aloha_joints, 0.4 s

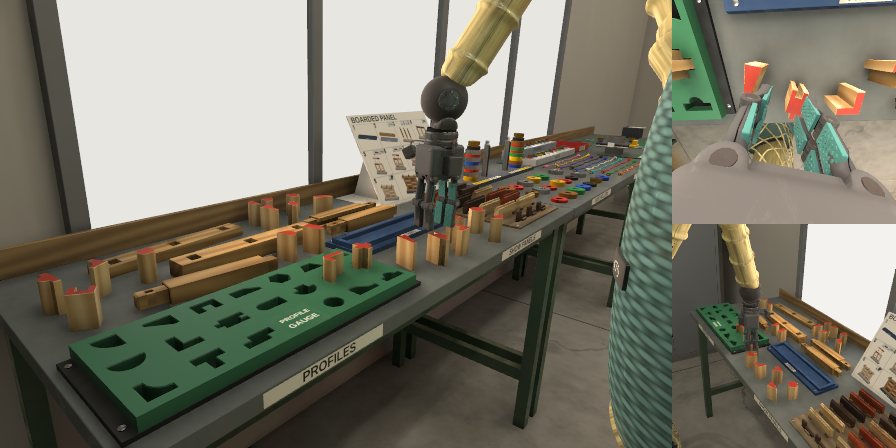R joints 167 26 -14 138 -47 -29 -119, 463 -383 95, 0 1 -100, -63 -78 -1, 41. Torso joints 549. Base. Camera 300 518 354, 37 -88 -29, -92 -39 1
[2.906, 0.463, -0.236, 2.414, -0.822, -0.512, -2.069, 0.36, 0.549, 0.000, 0.000, 0.000]

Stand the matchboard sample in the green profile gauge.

[2.921, 0.476, -0.282, 2.422, -0.858, -0.506, -2.105, 0.36, 0.549, 0.000, 0.000, 0.000]
